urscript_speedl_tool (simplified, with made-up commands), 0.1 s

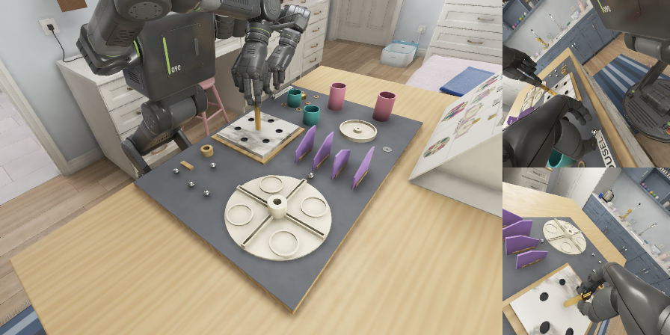R -3 334 653, 0 100 -1, -35 -1 -94, 7, tips 14 33 124, 25 55 126, 6 54 125, -10 43 56, -22 42 51. L 55 406 876, 0 100 0, 65 0 76, 30, tips 15 -24 124, 24 -70 125, 6 -69 125, -10 -40 66, -21 -39 60. Base. Camera 1341, -3 66 75, 100 5 0

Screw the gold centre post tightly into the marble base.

right: speedl(in_tool([0.004, -0.002, 0.000, -0.03, -0.02, 2.17]), a=5)
right: rq_move(255)
right: set_thumb([0.000, 0.000, 0.000])
right: set_index([-0.008, -0.002, -0.010])
right: set_middle([0.000, 0.000, 0.000])
right: set_ring([0.000, 0.000, 0.000])
right: set_little([0.000, 0.000, 0.000])
left: speedl(in_tool([-0.006, -0.002, 0.001, 0.00, 0.00, 0.00]), a=5)
left: rq_move(176)
left: set_thumb([0.000, 0.000, 0.000])
left: set_index([0.000, 0.000, 0.000])
left: set_middle([0.000, 0.000, 0.000])
left: set_ring([0.000, 0.000, 0.000])
left: set_little([0.000, 0.000, 0.000])
set_base([0.000, 0.000, 0.00])
